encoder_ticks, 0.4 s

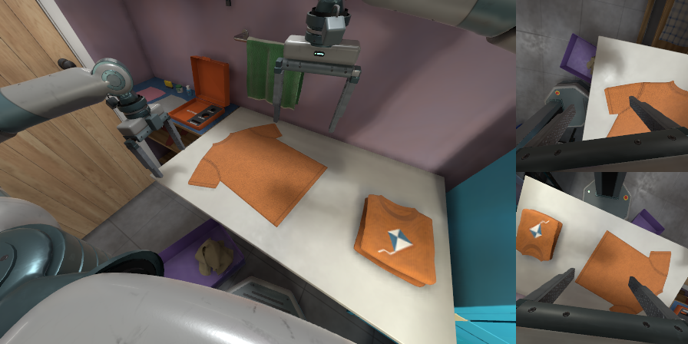R joints 111 12 -84 96 -68 98 -94, 521 32 319, 0 0 -100, 0 100 0, 128. L joints 88 84 -81 123 102 -91 -46, 424 435 147, -4 -17 -98, 100 8 -5, 128. Torso joints 630. Base. Head 18 50. Camera 128 26 570, 61 20 -77, 31 -95 0
3310,2188,1096,3141,1270,3164,984,128,3047,3003,1127,3442,3212,1011,1527,128,630,0,0,2048,2252,2618

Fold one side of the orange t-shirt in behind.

3310,2188,1097,3141,1270,3165,984,128,3195,2944,987,3469,3185,1003,1418,128,630,0,0,2048,2252,2618
